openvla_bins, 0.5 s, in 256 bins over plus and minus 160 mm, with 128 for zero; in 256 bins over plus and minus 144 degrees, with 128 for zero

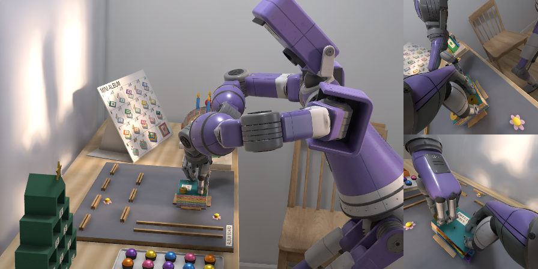R -9 135 1957, 3 100 -4, -96 2 -27, 14, tips 15 33 124, 23 61 125, 6 62 125, -10 41 66. L -1 162 1866, -6 96 28, -14 27 -95, 23, tips 16 -28 125, 24 -66 125, 6 -66 125, -10 -40 64. Base. Camera 763, 6 -96 -28

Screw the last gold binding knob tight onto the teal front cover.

128 128 128 128 128 128 42 128 128 128 128 128 128 128 128 128 128 128 128 128 128 128 130 98 119 61 128 128 128 128 128 128 128 128 128 128 128 129 128 128 128
